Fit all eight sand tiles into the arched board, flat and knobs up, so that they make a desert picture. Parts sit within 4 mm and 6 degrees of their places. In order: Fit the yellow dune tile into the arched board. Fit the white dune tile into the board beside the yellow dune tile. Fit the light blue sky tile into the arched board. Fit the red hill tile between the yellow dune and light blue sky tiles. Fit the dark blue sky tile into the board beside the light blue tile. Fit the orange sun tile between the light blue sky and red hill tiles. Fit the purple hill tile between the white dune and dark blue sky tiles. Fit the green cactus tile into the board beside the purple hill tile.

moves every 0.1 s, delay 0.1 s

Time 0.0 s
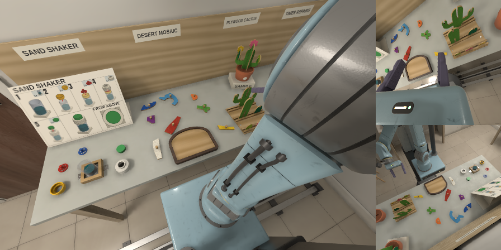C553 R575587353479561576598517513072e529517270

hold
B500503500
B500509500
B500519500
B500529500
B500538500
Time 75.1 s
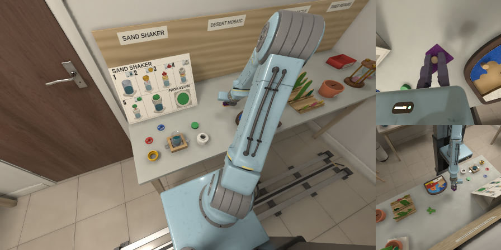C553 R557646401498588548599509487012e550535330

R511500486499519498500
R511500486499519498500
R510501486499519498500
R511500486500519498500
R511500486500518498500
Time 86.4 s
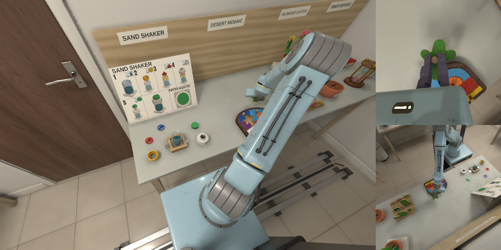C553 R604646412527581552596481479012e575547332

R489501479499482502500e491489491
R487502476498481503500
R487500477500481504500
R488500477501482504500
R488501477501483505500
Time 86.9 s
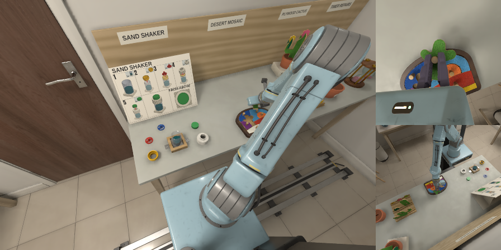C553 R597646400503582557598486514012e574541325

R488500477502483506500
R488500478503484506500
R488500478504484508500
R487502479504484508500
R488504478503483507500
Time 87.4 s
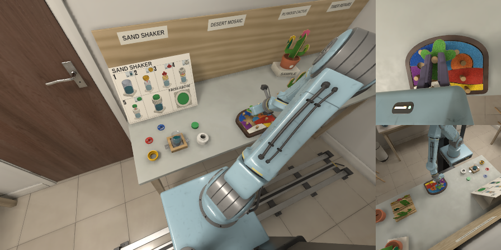C553 R590646388475578558590496544012e580540317

R490507482502484505500
R494512489501486503500
R498514495500490502500
R499512498500494501500
R500509499500497500500
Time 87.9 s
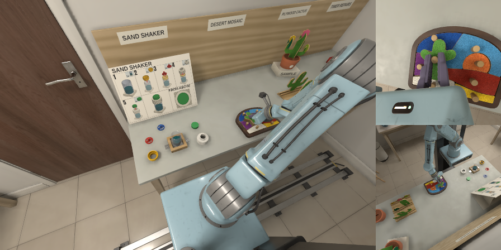C553 R586651381457574551576500565012e587545316

R500506500
R500504501
hold
hold
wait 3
R500501500
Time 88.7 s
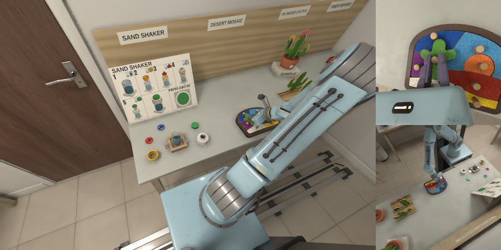C553 R586654381456574551575500566012e589547318

R501503500500500499500
R501504500
R500505499
R500505499
R500505500
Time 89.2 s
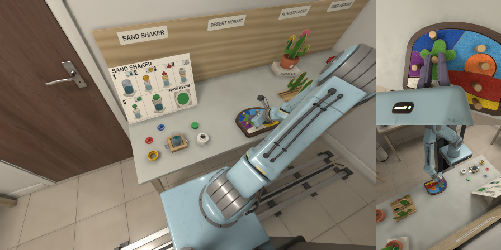C553 R586655381456574551575499566012e590548318

R500506500
R500505500500499500500
R500501500
hold
hold
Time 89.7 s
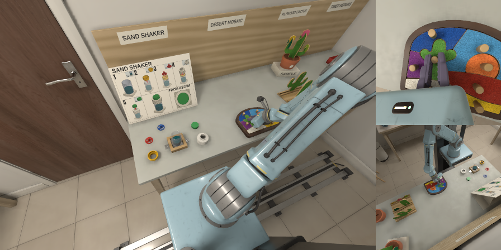C553 R587657381456574550575499567012e591549319

R500501500500500500513
hold
hold
hold
hold
hold
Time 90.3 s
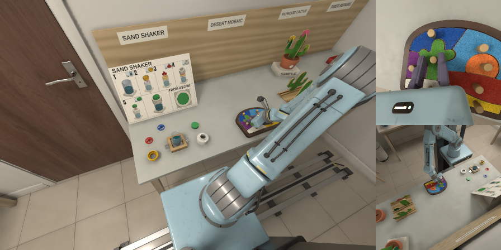C553 R587657381456574551575499566025e591549319

R500497500
R502491500
R504483499
R506476498
R508469494
R508462489
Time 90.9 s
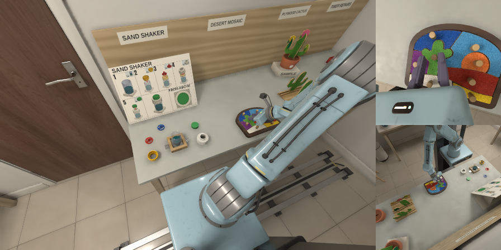C553 R588650380456574550575499566025e587545316

R507461488
R505466491
R503475495
R501482498
R500489500
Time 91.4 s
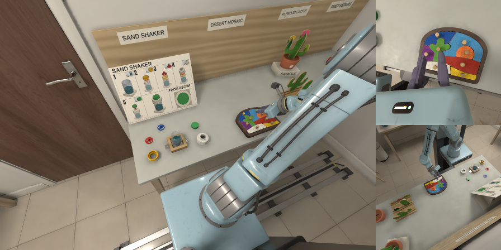C553 R591632375456574550575499566025e578534308

R500494501
hold
R500499500
hold
hold
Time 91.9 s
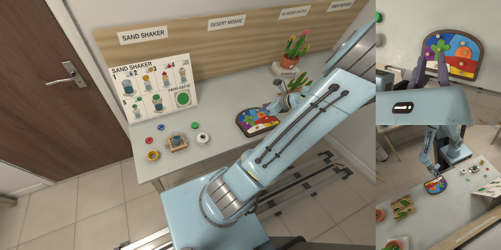C553 R591628375456574550575499567025e576533307

hold
hold
hold
hold
hold
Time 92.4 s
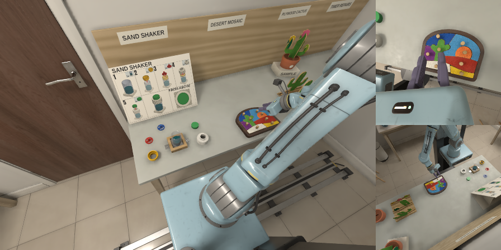C553 R591628375456574550575499567025e576533307

hold
hold
hold
hold
hold
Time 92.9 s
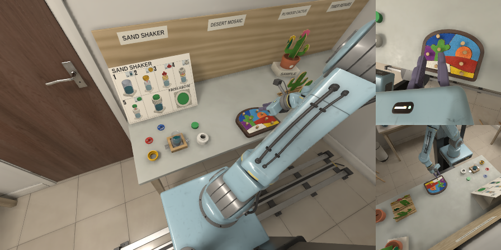C553 R591628375456574550575499567025e576533307

done
